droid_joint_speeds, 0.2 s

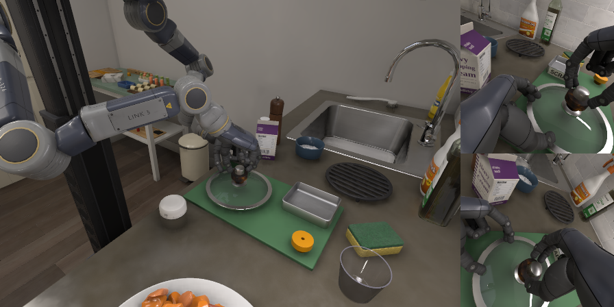R joints 8 51 -65 77 42 -64 5, 514 90 87, 0 0 -100, 63 78 0, 33, tips 15 23 124, 24 70 125, 7 71 125, -10 41 64, -22 39 58. L joints 82 44 -138 106 -41 -49 153, 463 142 37, 57 -55 -61, -74 -67 -8, 61, tips 19 -10 124, 23 -86 125, 9 -87 125, -10 -41 64, -21 -39 58. Torso joints 711. Base. Camera 806 -384 461, -48 71 -52, 82 57 2

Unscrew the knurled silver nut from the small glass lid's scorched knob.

[-0.48, -0.17, 0.15, 0.16, -1.55, -0.72, 2.38, 0.66, 0.000, 0.000, 0.000, 0.000, 0.000, 0.000, 0.000, 0.000, 0.000, 0.000, -0.005, 0.005, 0.000, 0.000, 0.000, 0.00, 0.00, 0.00, 0.00, 0.00, 0.00, 0.00, 0.35, 0.000, 0.000, 0.000, 0.000, 0.000, 0.000, 0.000, 0.000, 0.000, 0.000, 0.000, 0.000, 0.000, 0.000, 0.000, 0.000, 0.000, 0.000, 0.00]
